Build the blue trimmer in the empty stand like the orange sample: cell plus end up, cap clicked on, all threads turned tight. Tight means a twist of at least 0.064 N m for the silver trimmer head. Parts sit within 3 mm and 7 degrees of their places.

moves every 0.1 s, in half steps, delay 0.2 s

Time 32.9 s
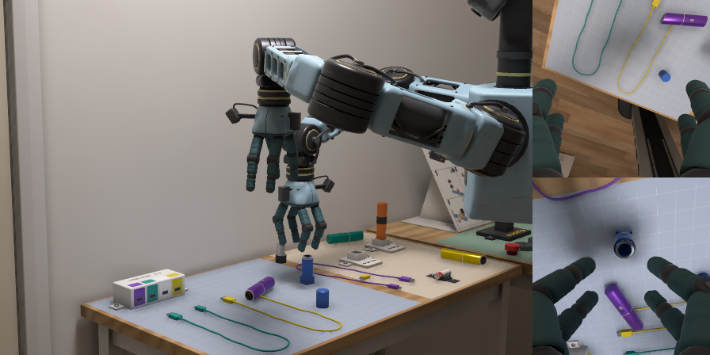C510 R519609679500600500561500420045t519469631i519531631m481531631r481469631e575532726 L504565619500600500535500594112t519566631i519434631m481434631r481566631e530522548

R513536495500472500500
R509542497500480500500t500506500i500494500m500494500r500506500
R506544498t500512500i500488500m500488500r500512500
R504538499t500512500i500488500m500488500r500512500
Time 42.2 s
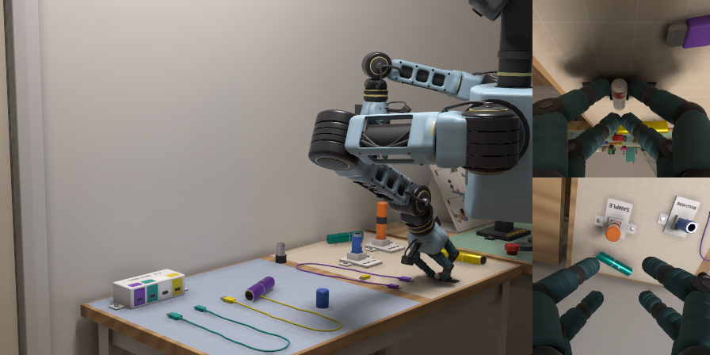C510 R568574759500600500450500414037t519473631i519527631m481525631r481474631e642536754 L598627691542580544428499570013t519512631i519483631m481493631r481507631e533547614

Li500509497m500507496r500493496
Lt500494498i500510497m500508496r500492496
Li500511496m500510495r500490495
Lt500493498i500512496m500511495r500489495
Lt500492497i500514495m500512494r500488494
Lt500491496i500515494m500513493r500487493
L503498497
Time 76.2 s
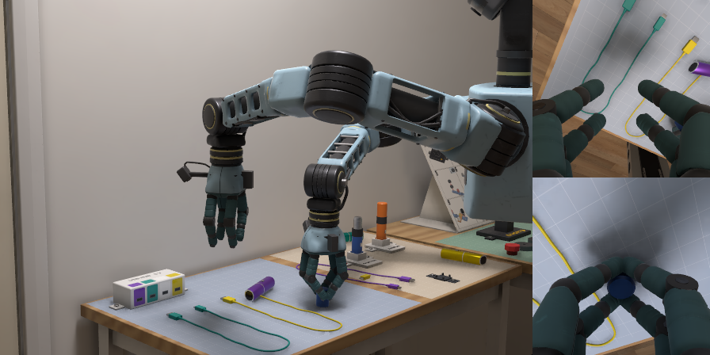C510 R530623643500600500594500535000t519496631i519507631m481504631r481493631e565546709 L483591614500600500522500597029t519522631i519477631m481477631r481523631e528519554

R536438608t500510495i500483492m500484492
R541446623i500484492r500515493
R543454629502500499500e577464605
R543458631m500485492r500514493
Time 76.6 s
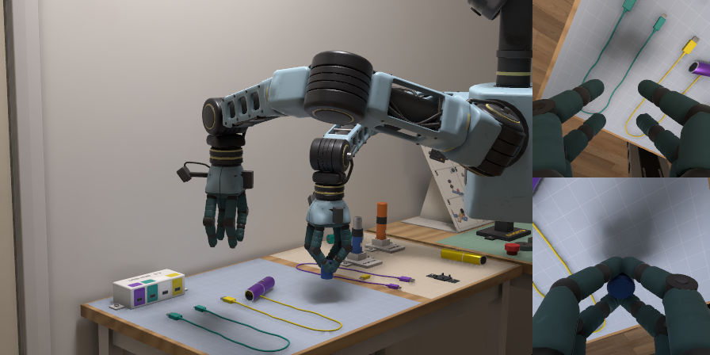C510 R534612658500600499594501535000t519496631i519507631m481504631r481493631e574539725 L483591614500600500522500597029t519522631i519477631m481477631r481523631e528519554

R545460630
R545460630
R543460631
R543460631
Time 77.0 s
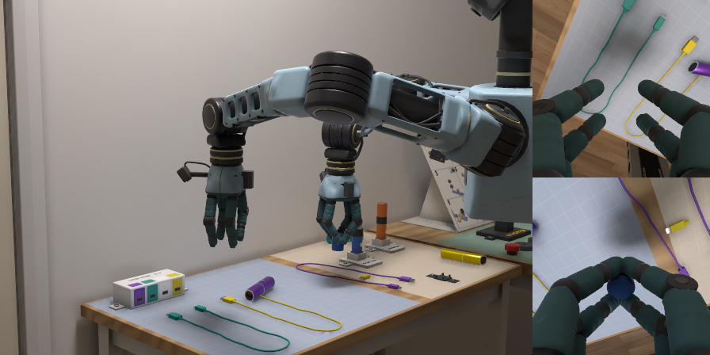C510 R541604681499600499594501535000t519496631i519507631m481504631r481493631e591535743 L483591614500600500522500597029t519522631i519477631m481477631r481523631e528519554

R543462631
R543464629e611496538
R540472622502500499500
R538480610
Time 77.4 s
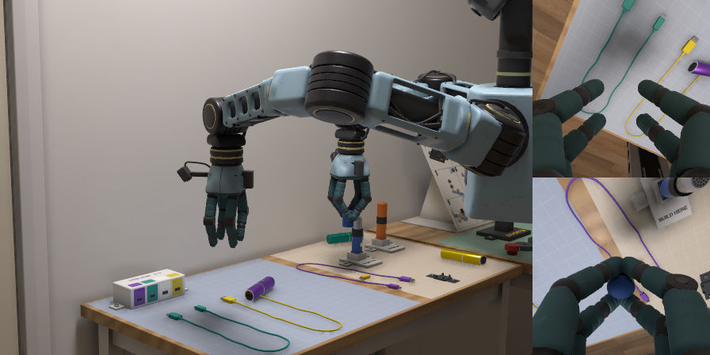C510 R549597705499600499594501535000t519496631i519507631m481504631r481493631e612534753 L483591615500600500522500597029t519522631i519477631m481477631r481523631e528520554

R529498583
R519514555
R510516528
hold
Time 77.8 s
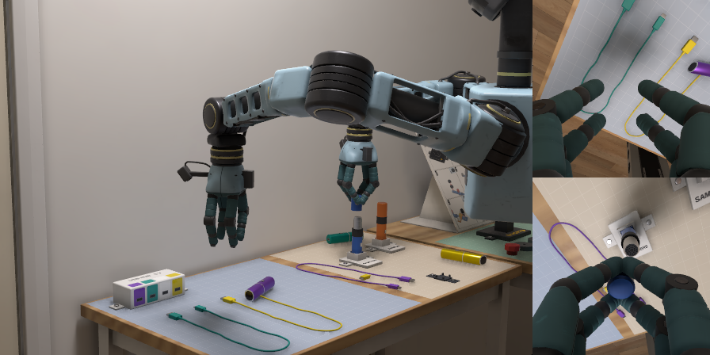C510 R555594723499600499594501535000t519496631i519507631m481504631r481493631e625536755 L483591615500600500522500597029t519522631i519477631m481477631r481523631e528520554

hold
hold
hold
hold
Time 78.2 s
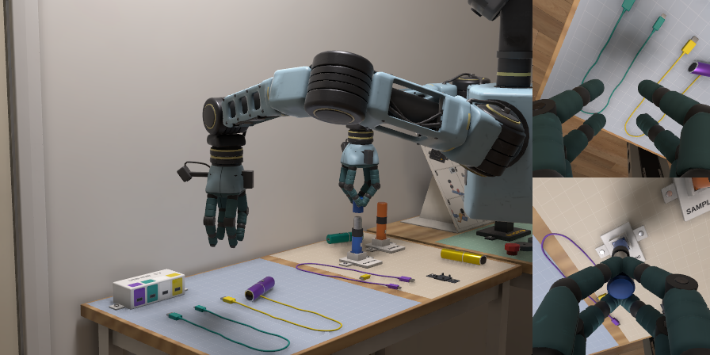C510 R555596726500600500594500535000t519496631i519507631m481504631r481493631e626536755 L483591615500600500522500597029t519522631i519477631m481477631r481523631e528520554

R501500497
R501498496
hold
R501498497
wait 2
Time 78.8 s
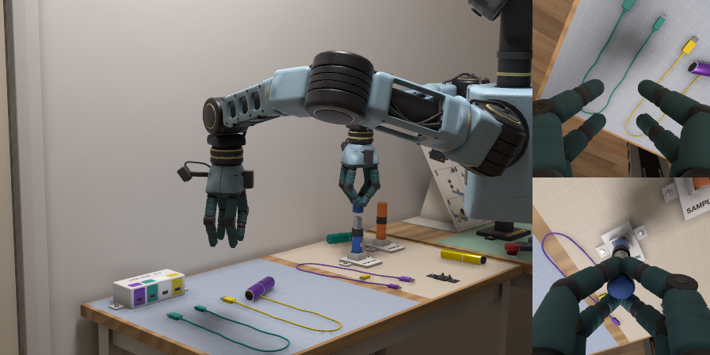C510 R555596725500600500594500535000t519496631i519507631m481504631r481493631e626536755 L483591615500600500522500597029t519522631i519477631m481477631r481523631e528520554

R502506499
R502514499
R502520499
R502522499
R502526499
R502530499
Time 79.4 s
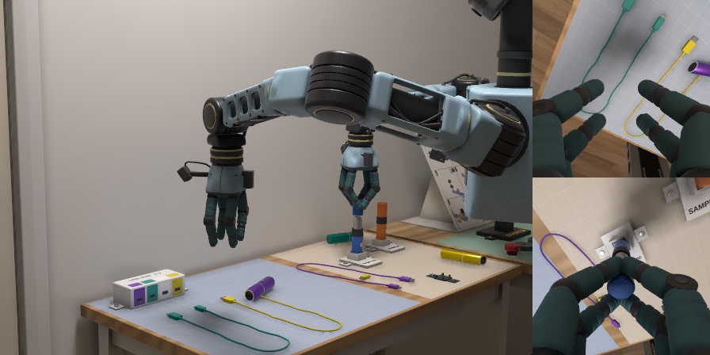C510 R555599725500600500594500535000t519496631i519507631m481504631r481493631e626537755 L483591615500600500522500597029t519522631i519477631m481477631r481523631e528520554

R502532499
R501528497
R502518499
hold
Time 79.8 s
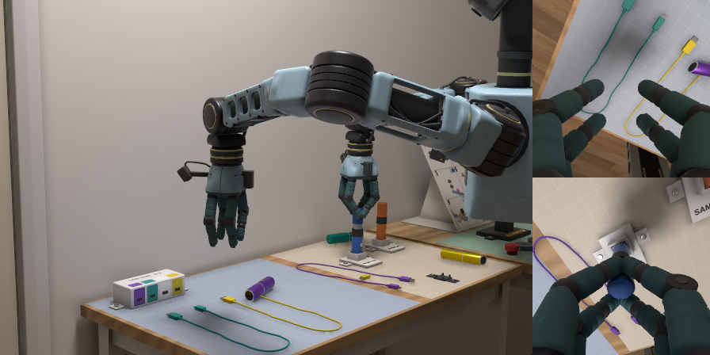C510 R555604725500600500594500535000t519496631i519507631m481504631r481493631e625539755 L483591615500600500522500597029t519522631i519477631m481477631r481523631e528520554

hold
hold
Rt500507496i500487493m500488493r500512494
Rt500497498i500498497m500500497r500501497
